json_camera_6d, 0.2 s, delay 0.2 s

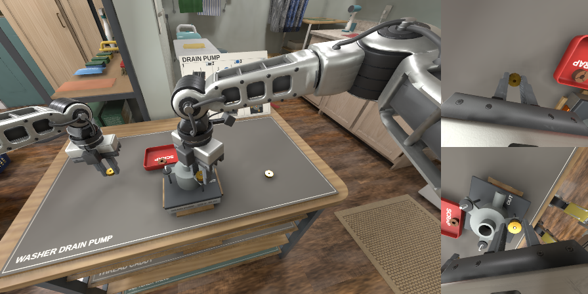R -50 70 431, 0 74 67, 77 43 -47, 33. L -347 75 534, 0 74 67, 97 -17 19, 23. Base. Camera 466, 0 -74 -67
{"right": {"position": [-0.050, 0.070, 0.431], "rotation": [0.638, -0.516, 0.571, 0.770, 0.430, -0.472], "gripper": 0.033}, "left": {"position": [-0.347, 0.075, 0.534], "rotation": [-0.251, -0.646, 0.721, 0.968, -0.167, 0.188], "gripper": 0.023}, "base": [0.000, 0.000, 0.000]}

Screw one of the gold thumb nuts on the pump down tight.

{"right": {"position": [-0.050, 0.070, 0.431], "rotation": [-0.199, -0.658, 0.726, 0.980, -0.137, 0.145], "gripper": 0.033}, "left": {"position": [-0.347, 0.075, 0.534], "rotation": [-0.250, -0.645, 0.722, 0.968, -0.166, 0.187], "gripper": 0.000}, "base": [0.000, 0.000, 0.000]}
